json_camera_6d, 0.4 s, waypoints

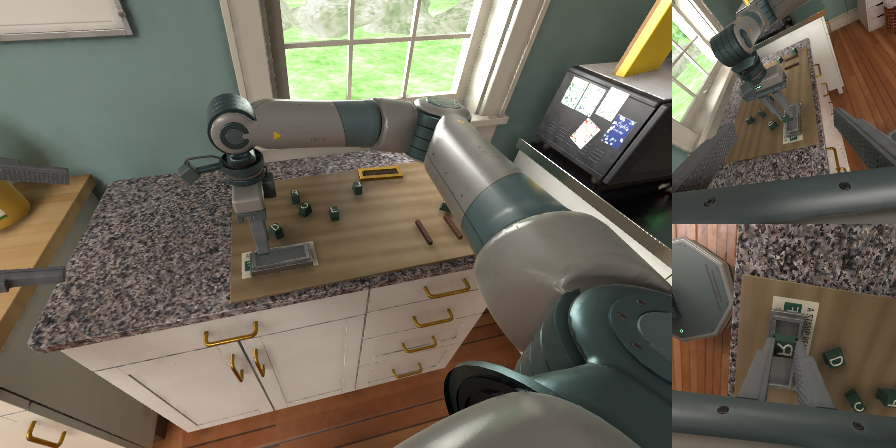R -153 37 622, 0 71 70, -23 -68 69, 25. L -342 -3 361, 76 1 65, 32 86 -39, 128. Base. Camera 551, 0 -71 -70
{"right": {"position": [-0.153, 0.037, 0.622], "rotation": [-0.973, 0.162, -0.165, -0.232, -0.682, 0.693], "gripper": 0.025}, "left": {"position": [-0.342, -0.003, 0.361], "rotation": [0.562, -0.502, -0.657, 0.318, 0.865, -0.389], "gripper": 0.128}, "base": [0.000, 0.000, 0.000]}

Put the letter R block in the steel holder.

{"right": {"position": [-0.157, 0.042, 0.630], "rotation": [-0.973, 0.162, -0.165, -0.231, -0.683, 0.693], "gripper": 0.000}, "left": {"position": [-0.342, -0.003, 0.361], "rotation": [0.562, -0.502, -0.657, 0.318, 0.865, -0.389], "gripper": 0.128}, "base": [0.000, 0.000, 0.000]}
